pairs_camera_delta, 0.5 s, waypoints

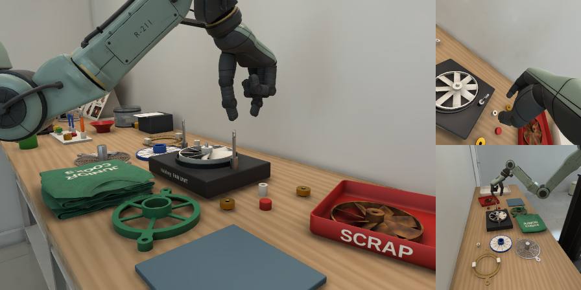R 54 -72 633, 2 97 25, 77 -17 62, 24, tips 20 26 149, 20 86 150, 8 52 89, -13 49 79. Base. Camera 269, -2 -97 -24

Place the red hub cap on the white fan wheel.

position x=+43 y=+78 z=-48 rotation rx=+0.3 ry=+0.1 rz=-0.4 grip=+1 thumb thumb_x=+0 thumb_y=+0 thumb_z=+0 index index_x=+0 index_y=+0 index_z=+1 middle middle_x=+0 middle_y=+0 middle_z=+0 ring ring_x=+0 ring_y=+0 ring_z=+0 | base forward=+0 left=+0 turn_left=+0.0
